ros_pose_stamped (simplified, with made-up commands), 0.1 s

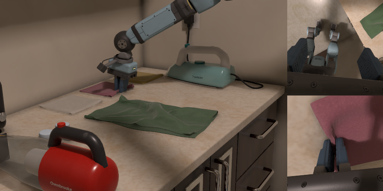R 629 -777 14, 10 -10 -99, 71 -69 14, 9. L 583 -83 489, 0 0 -100, 0 -100 0, 94. Camera 830 697 440, -18 -94 -29, -98 20 -2
right_pose: {position: {x: 0.6295, y: -0.7770, z: 0.0143}, orientation: {x: 0.918, y: 0.390, z: 0.027, w: 0.065}}
right_gripper: {position: 0.0086}
left_pose: {position: {x: 0.5831, y: -0.0831, z: 0.4886}, orientation: {x: 1.000, y: 0.000, z: 0.000, w: 0.000}}
left_gripper: {position: 0.0940}

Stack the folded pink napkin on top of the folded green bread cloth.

right_pose: {position: {x: 0.6308, y: -0.7784, z: 0.0124}, orientation: {x: 0.918, y: 0.390, z: 0.026, w: 0.066}}
right_gripper: {position: 0.0089}
left_pose: {position: {x: 0.5837, y: -0.0840, z: 0.4883}, orientation: {x: 1.000, y: 0.000, z: 0.000, w: 0.000}}
